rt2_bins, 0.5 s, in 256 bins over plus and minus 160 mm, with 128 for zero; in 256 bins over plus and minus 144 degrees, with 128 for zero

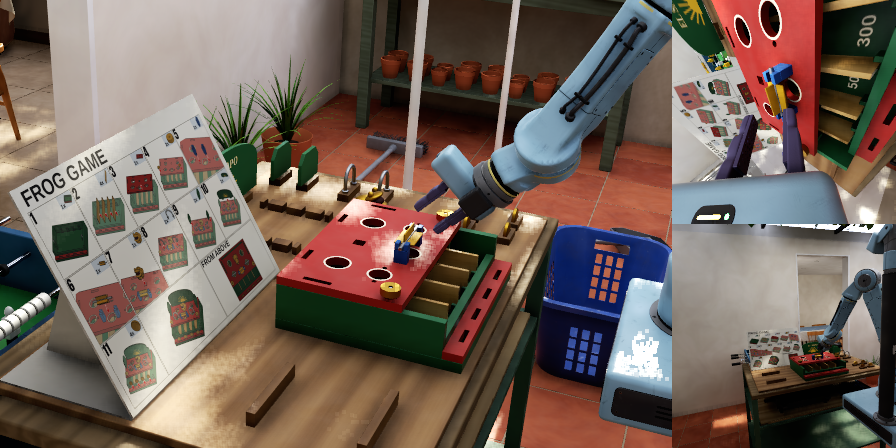R 445 182 149, 69 1 -72, -72 -4 -69, 31. Camera 147 1438 730, 31 -85 -42, -93 -36 5

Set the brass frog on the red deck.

0 142 103 133 123 133 135 43
